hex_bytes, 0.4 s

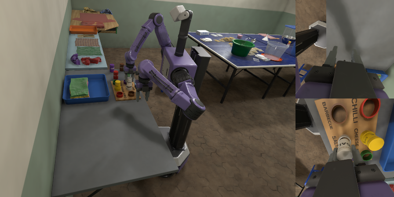R -68 754 1334, 0 100 0, -95 0 -30, 42. L 38 639 918, 0 100 0, -96 0 -29, 47. Base. Camera 1632, 6 57 82, 99 -11 0

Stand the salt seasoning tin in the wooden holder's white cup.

8038058778008008009C68008008008008008007FC800800800
